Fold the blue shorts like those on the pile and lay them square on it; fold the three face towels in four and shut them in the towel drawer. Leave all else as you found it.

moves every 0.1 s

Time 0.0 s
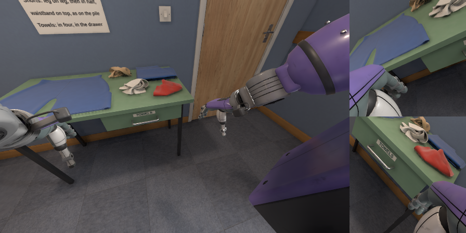C541 R538585337500600500444500583096t515488623i521606624m504606625r487607622e596485287 L427574304500600500556500417096t515512623i521394624m504394625r488393622e393545227 E466541

hold
E510499
E534495
E568491
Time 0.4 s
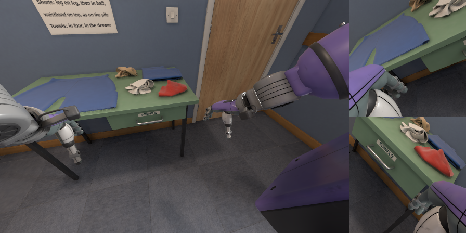C540 R545585334500600500450500587096t515488623i521606624m504606625r487607622e600485279 L432574309500600500550500413096t515512623i521394624m504394625r488393622e393545235 E470540

E600486
E622483
E625483
E611485
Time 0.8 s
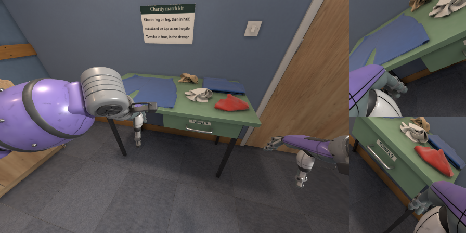C536 R588586299500600500498500600096t515488623i521606624m504606625r487607622e610486225 L477576332500600500502500400096t515512623i521394624m504394625r488393622e407547287 E499536

E582489
hold
hold
hold
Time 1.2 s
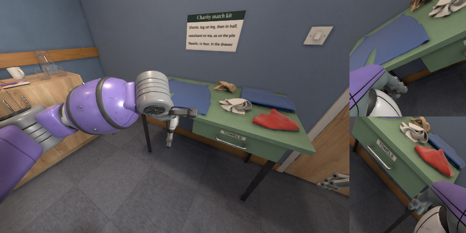C535 R600587279500600500520500598096t515488623i521606624m504606625r487607622e605487201 L499576335500600500480500402096t515512623i521394624m504394625r488393622e421547305 E511535

hold
hold
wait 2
L481500496
L462499492
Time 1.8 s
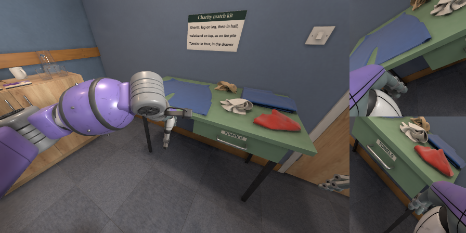C535 R600587278500600500520500598096t515488623i521606624m504606625r487607622e605487201 L494576334500600500480500402096t515512623i521394624m504394625r488393622e418547304 E511534

L454499490
L455499490
L455499490
L456500490e459489463
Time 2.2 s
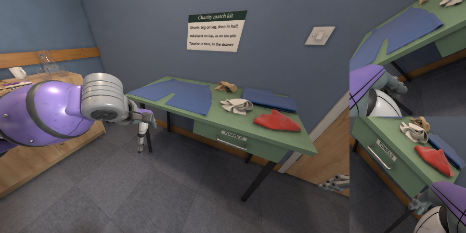C535 R600587278500600500520500598096t515488623i521606624m504606625r487607622e605487201 L474576330500600500480500402096t515512623i521394624m504394625r488393622e399546292 E511534

L454499490
L455499490
L457500490
L457499490
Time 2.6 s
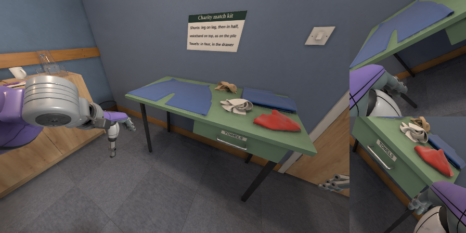C535 R600587278500600500520500598096t515488623i521606624m504606625r487607622e605487201 L455576325500600500480500402096t515512623i521394624m504394625r488393622e383540272 E511534

L455499490
L455499490
L456499491
L455499491e492482449
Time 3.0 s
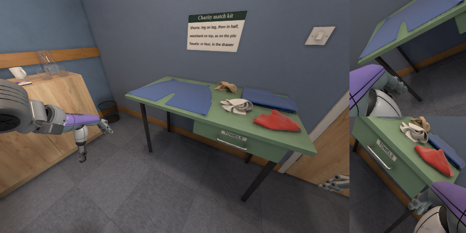C535 R600587278500600500520500598096t515488623i521606624m504606625r487607622e605487201 L435575321500600500479500402096t515512623i521394624m504394625r488393622e375531249 E511534

L455499490e497485453
L459499491e500487460
L474500494e501493476
L491500498
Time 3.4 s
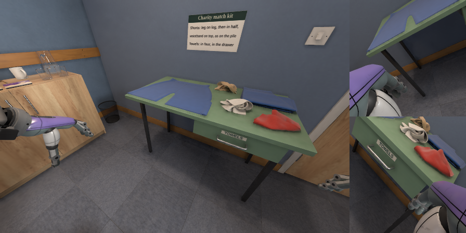C534 R600587278500600500520500598096t515488623i521606624m504606625r487607622e605487201 L421575318500600500480500402096t515512623i521394624m504394625r488393622e374526232 E511534

hold
hold
hold
R500497500e501499498 L501497500e500493500
R500492500e502496496 L501492500e501482499
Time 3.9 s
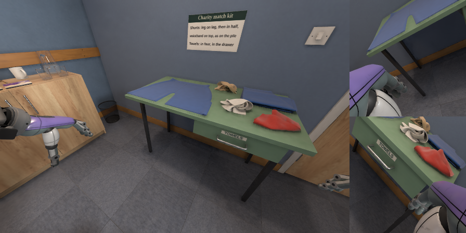C535 R600586278500600500521500598096t515488623i521606624m504606625r487607622e605487201 L421574318500600500480500402096t515512623i521394624m504394625r488393622e374525232 E511534

R500486500e503491495 L500486500e501475499
R500481500e503486495 L499481500e501472499
R500477500e501482495 L500477500501500500500e501471499
R500474500501500500500e497477496 L500474500e501472498
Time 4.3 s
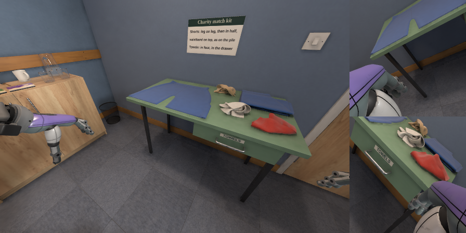C535 R601586280500600500520500598096t515488623i521606624m504606625r487607622e606488201 L422574320500600500480500402096t515512623i521394624m504394625r488393622e375521234 E511534

R501475500e498478497 L500476500e501474499
R500478500e500482497 L500479500e500476500
R500480500e501483498 L501479500e500477500
R500480500e501482498 L500479500e500478500
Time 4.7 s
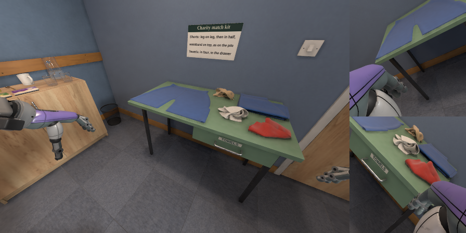C535 R601584282500600501520499598096t515488623i521606624m504606625r487607622e606488201 L422572322500600501480501402096t515512623i521394624m504394625r488393622e375519235 E511534

R500481500e502484498 L500481500e500479500
R500479500e501483497 L500479500e500478500
R500479500e501482497 L500479500e500479500
R500478501e501482498 L500478500e500478500
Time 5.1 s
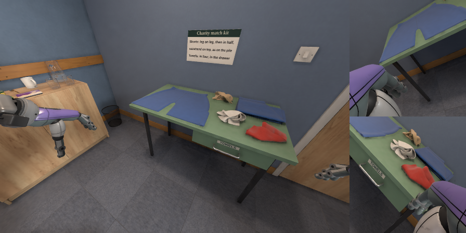C535 R602584284500600501520499598096t515488623i521606624m504606625r487607622e607489202 L423572324500600501480501402096t515512623i521394624m504394625r488393622e376518237 E511534

R500480501e503484497 L500480500e500479500
R500481500e503485497 L500481500e500480500
R500479500e502483496 L500479500e500479500
R500479500e502484496 L500479500e500479500
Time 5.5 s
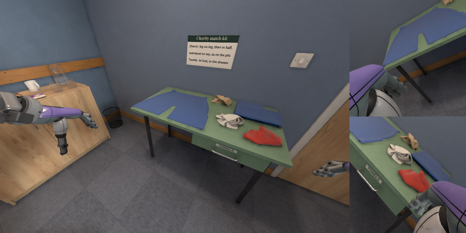C535 R602583286500600501521499598096t515488623i521606624m504606625r487607622e608491203 L423571326500600501480501402096t515512623i521394624m504394625r488393622e376518239 E511534

R500482500e504487496 L500482500e499481500
R500481500e504487496 L500481500e499480500
R500479500e504486495 L500480500e499479500
R500481500e506489495 L500481500e499479501
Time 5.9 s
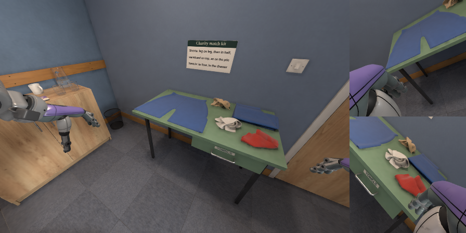C535 R603584289500600501520499598096t515488623i521606624m504606625r487607622e610494203 L423572328500600501480501402096t515512623i521394624m504394625r488393622e376518242 E511534

R500487500e510495496 L500486500e499481502
R500491500499500500500e511500496 L500491501e499483502
Re507504498 L500498501499500500500e500490502
R500500500
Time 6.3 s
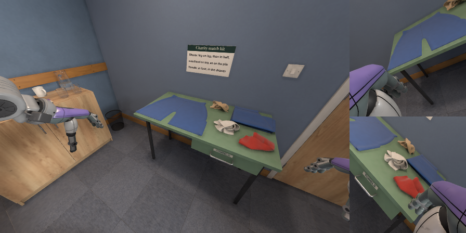C534 R603588291500600500521500598096t515488623i521606624m504606625r487607622e615501205 L424576331500600500480500402096t515512623i521394624m504394625r488393622e377519246 E511534

hold
hold
hold
hold
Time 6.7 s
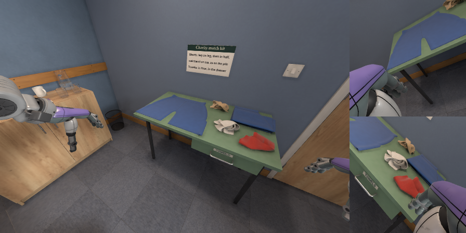C535 R603587291500600500521500598096t515488623i521606624m504606625r487607622e615501205 L424575331500600500480500402096t515512623i521394624m504394625r488393622e377519246 E511534

R500500500 B503501500
B510504500
R500500501 B519509500
B528513500
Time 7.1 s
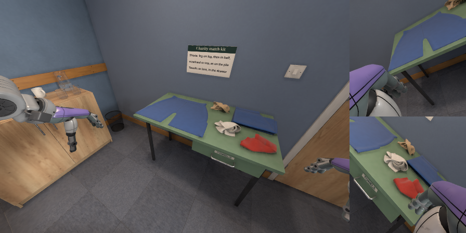C534 R603587291500600500521500598096t515488623i521606624m504606625r487607622e615501204 L424575331500600500480500402096t515512623i521394624m504394625r488393622e377519245 E511534

B537516500
B544518500
B549520499
B553523499
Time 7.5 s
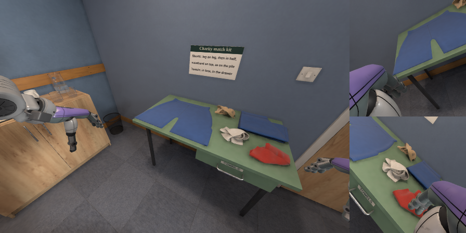C534 R603587291500600500521500598096t515488623i521606624m504606625r487607622e615501202 L424575331500600500480500402096t515512623i521394624m504394625r488393622e377519243 E511534

B557525500
B560526500
B563527500
B564528500
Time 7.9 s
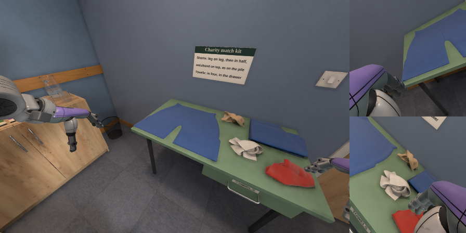C534 R603587291500600500521500598096t515488623i521606624m504606625r487607622e615501201 L424575331500600500480500402096t515512623i521394624m504394625r488393622e377519242 E511534

B564528500
B561526499
L500500499 B556524499
B553523500
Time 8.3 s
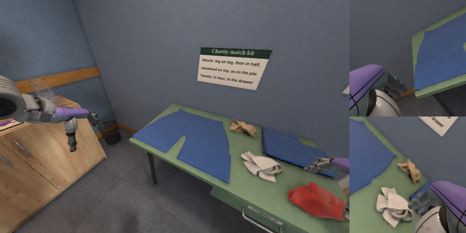C535 R603587291500600500521500598096t515488623i521606624m504606625r487607622e615501201 L424575331500600500480500402096t515512623i521394624m504394625r488393622e377519242 E511534

B547520500
B542518500
B534515500
B526511500
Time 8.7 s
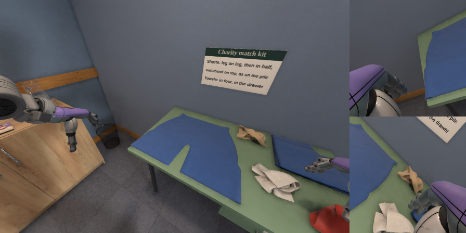C535 R603587291500600500521500598096t515488623i521606624m504606625r487607622e615501202 L424576331500600500480500402096t515512623i521394624m504394625r488393622e377518243 E511535

B518508500
B509504500
B502501495
B500500482
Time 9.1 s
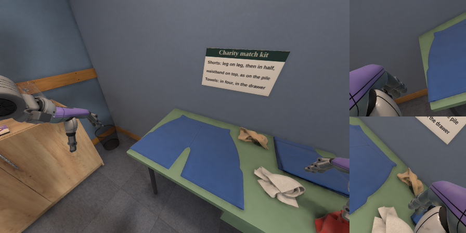C535 R603587291500600500521500598096t515488623i521606624m504606625r487607622e615501205 L424575331500600500480500402096t515512623i521394624m504394625r488393622e377519245 E511535

B500500465
B500500450
B500500441
B501500437
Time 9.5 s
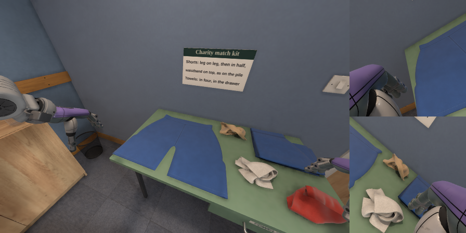C535 R603587291500600500521500598096t515488623i521606624m504606625r487607622e615501207 L424575331500600500480500402096t515512623i521394624m504394625r488393622e376519242 E511534

B501500440
B500500451
B500500464
B500500482
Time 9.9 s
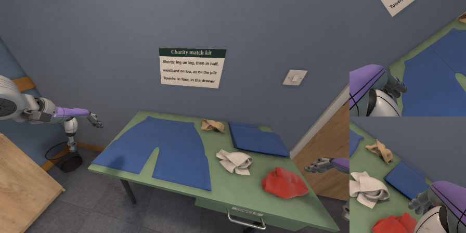C535 R603587291500600500521500598096t515488623i521606624m504606625r487607622e615501205 L424575331500600500480500402096t515512623i521394624m504394625r488393622e377519245 E511534

hold
hold
hold
hold
hold
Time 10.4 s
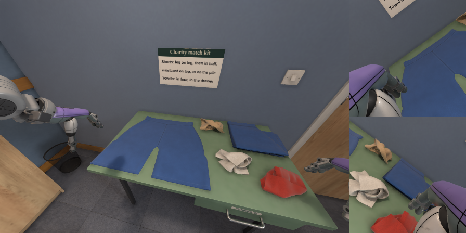C535 R603587291500600500521500598096t515488623i521606624m504606625r487607622e615501204 L424575331500600500480500402096t515512623i521394624m504394625r488393622e377519245 E511534

E490500
E470500
E454500
E454500
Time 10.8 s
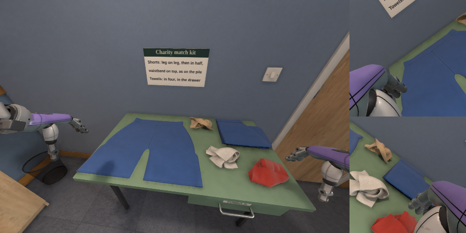C535 R595587304500600500508500600096t515488623i521606624m504606625r487607622e617501219 L412575321500600500492500400096t515512623i521394624m504394625r488393622e376519230 E504534

hold
hold
hold
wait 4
E500507
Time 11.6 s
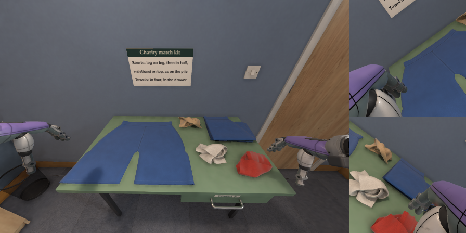C535 R589587310500600500501500600096t515488623i521606624m504606625r487607622e618501228 L406575314500600500500500400096t515512623i521394624m504394625r488393622e377519220 E500534

E500528
E500557
E500578
E500580
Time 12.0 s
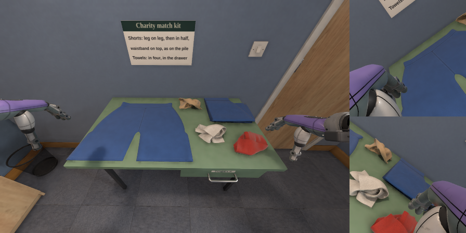C545 R589584311500600500501500600096t515488623i521606624m504606625r487607622e618498229 L406572315500600500499500400096t515512623i521394624m504394625r488393622e377515222 E500545

E500560
hold
hold
hold
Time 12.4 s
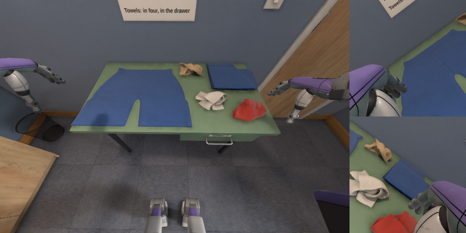C557 R590581313500600500501500600096t515488623i521606624m504606625r487607622e618495230 L406569317500600500499500400096t515512623i521394624m504394625r488393622e377512224 E500557

hold
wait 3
B502500504
B506500513
B512499525
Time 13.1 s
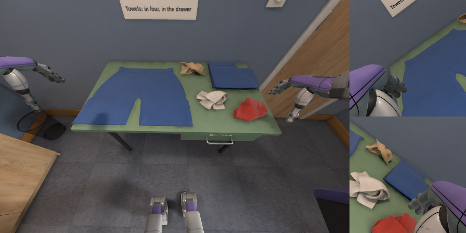C557 R590581313500600500501500600096t515488623i521606624m504606625r487607622e618495231 L406569317500600500499500400096t515512623i521394624m504394625r488393622e377512224 E500557

B518499537
B523500546
B527500556
B530500563
